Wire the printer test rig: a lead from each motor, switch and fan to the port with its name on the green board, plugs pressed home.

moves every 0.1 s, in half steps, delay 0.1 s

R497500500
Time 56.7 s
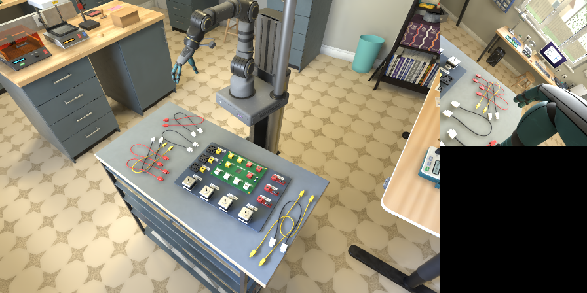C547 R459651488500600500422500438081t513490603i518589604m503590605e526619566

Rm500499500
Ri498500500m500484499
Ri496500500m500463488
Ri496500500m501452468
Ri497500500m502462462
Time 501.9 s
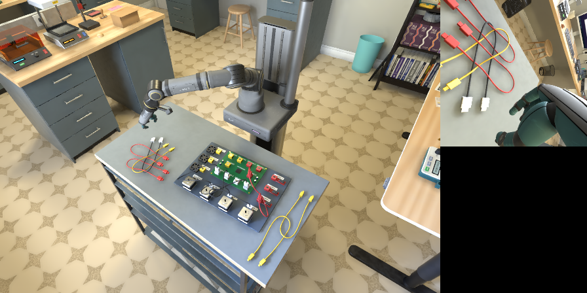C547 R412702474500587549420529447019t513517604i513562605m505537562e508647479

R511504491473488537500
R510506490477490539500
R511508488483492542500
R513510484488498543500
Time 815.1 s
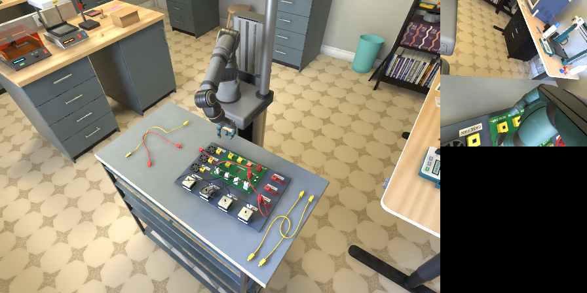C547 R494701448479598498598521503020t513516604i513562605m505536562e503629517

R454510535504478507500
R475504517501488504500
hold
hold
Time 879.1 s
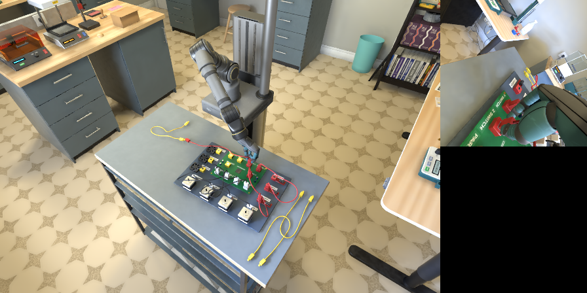C547 R521715426490599487581500442002t512530605i514551606m506538552e475639512

R497504500500506500500
R497504500500508500500t504522491i503478490
hold
R498506501
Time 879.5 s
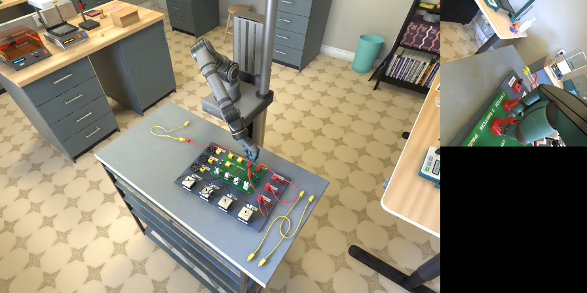C547 R521715426490599487579500439002t511530604i514550606m506538552e476638512

hold
hold
hold
Rt504526489i504475488
Rt505529486i505471485
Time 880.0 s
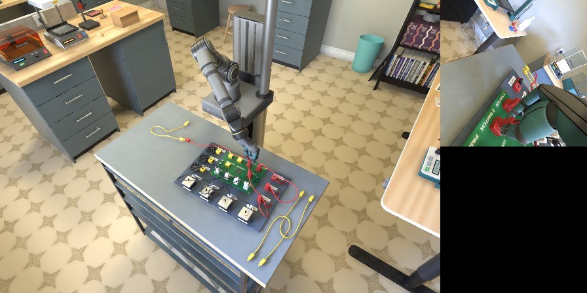C547 R521715426490599487579500438002t511530604i514550606m506538552e476638513

R497506500500498500500t505530485i505470484
R497508500500496500500i505470484
R497508500500494500500
R497510500502494499500
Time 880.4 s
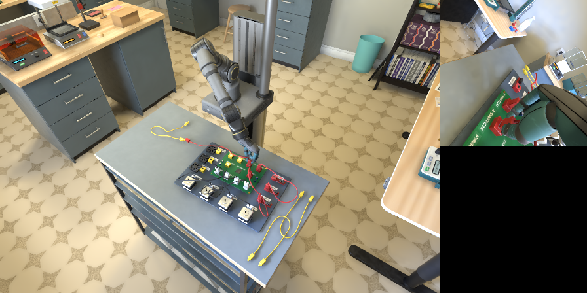C547 R521715426490599487580500439001t511530604i514550606m506538552e476638512

hold
R497512500
hold
R497514500
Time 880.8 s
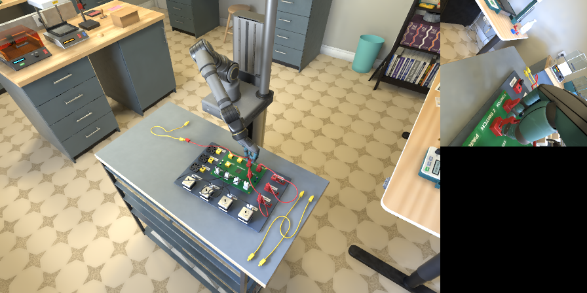C547 R521715426491599487581500441001t511531604i514550606m506538552e475639512

hold
hold
hold
R496514498501496502500t506531483i506468482
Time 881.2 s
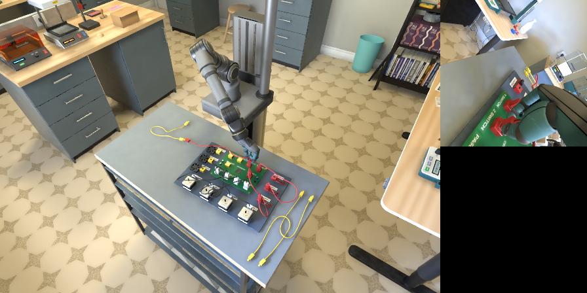C547 R521716426491599487581500441001t511531604i514550606m506538552e475639512

R496514498501492502500t506532483
R497516500501490502500
R496518498502492499500
R496518498502494499500
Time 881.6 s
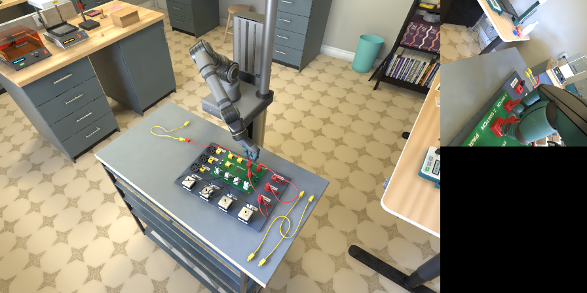C547 R521716426490599486583500444001t511531604i513550606m506538552e474640511

R496520498
hold
hold
hold
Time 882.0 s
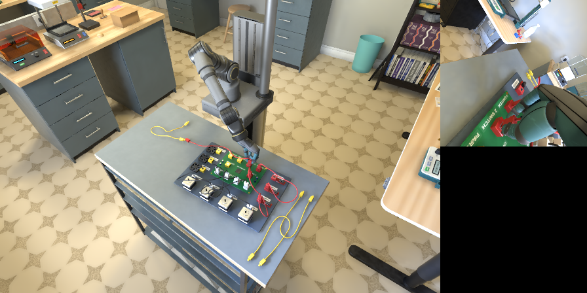C547 R521716426491599486584500446001t511531604i513550605m506538552e473641511

hold
R497516500501496502500t506533482i507467481
R496516501501494502500
R494518499501492502500
R494518499502490499500
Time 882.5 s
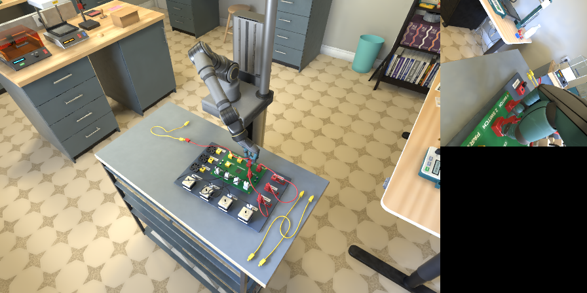C547 R521717426491599486585500447001t511531604i513550605m506538552e473641511

R494520499
hold
hold
hold
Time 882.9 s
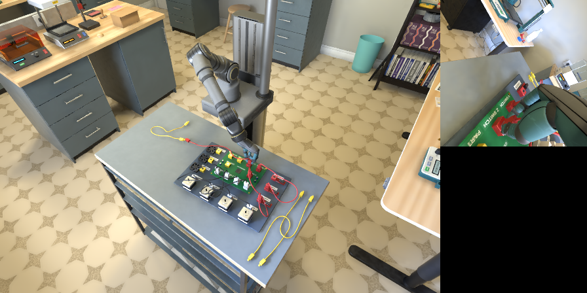C547 R521717426492599486587500450001t512531604i513551606m506538552e472643510

R497518500
hold
hold
hold
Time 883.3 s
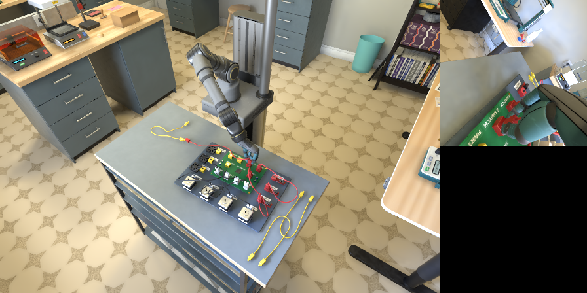C547 R521717426492599486587500450001t512531604i513551606m506538552e472643510

R496518498501498502500
Rt506534481i508466480
R496520498501496502500
hold
R496520501
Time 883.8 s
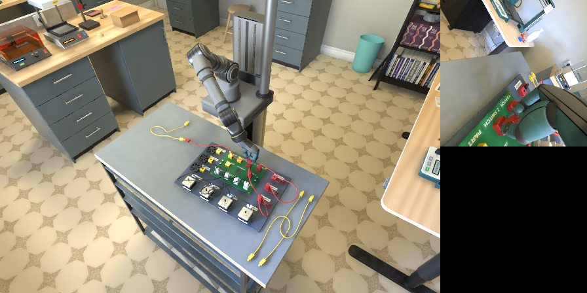C547 R521717426492599485587500451001t512531604i513551606m506538552e472643510

R497520500
hold
R496520498
hold
